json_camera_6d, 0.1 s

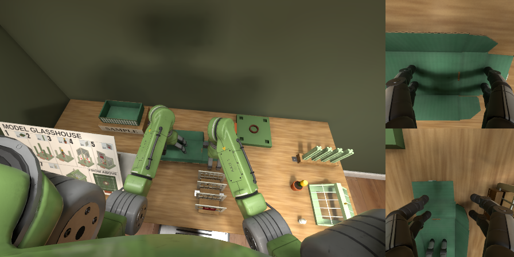R 94 125 793, 0 48 88, -8 87 -48, 80, tips 18 -48 147, 18 48 147, -18 48 147, -18 -48 147. L -109 87 837, 0 50 87, -100 -8 4, 126, tips 19 74 146, 18 -74 147, -18 -74 147, -18 74 147. Base. Head 8 60. Camera 1562, 0 -50 -87
{"right": {"position": [0.094, 0.125, 0.793], "rotation": [0.997, 0.067, -0.041, -0.078, 0.875, -0.478], "gripper": 0.080, "thumb": [0.018, -0.048, 0.147], "index": [0.018, 0.048, 0.147], "middle": [-0.018, 0.048, 0.147], "ring": [-0.018, -0.048, 0.147]}, "left": {"position": [-0.109, 0.087, 0.837], "rotation": [-0.090, 0.865, -0.494, -0.996, -0.079, 0.043], "gripper": 0.126, "thumb": [0.019, 0.074, 0.146], "index": [0.018, -0.074, 0.147], "middle": [-0.018, -0.074, 0.147], "ring": [-0.018, 0.074, 0.147]}, "base": [0.000, 0.000, 0.000], "head": [0.140, 1.048]}

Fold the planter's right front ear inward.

{"right": {"position": [0.090, 0.111, 0.804], "rotation": [0.997, 0.068, -0.040, -0.079, 0.873, -0.482], "gripper": 0.080, "thumb": [0.018, -0.048, 0.147], "index": [0.018, 0.048, 0.147], "middle": [-0.018, 0.047, 0.147], "ring": [-0.018, -0.048, 0.147]}, "left": {"position": [-0.110, 0.095, 0.846], "rotation": [-0.078, 0.862, -0.501, -0.996, -0.087, 0.006], "gripper": 0.117, "thumb": [0.018, 0.072, 0.147], "index": [0.018, -0.069, 0.149], "middle": [-0.018, -0.070, 0.148], "ring": [-0.018, 0.072, 0.148]}, "base": [0.000, 0.000, 0.000], "head": [0.139, 1.045]}
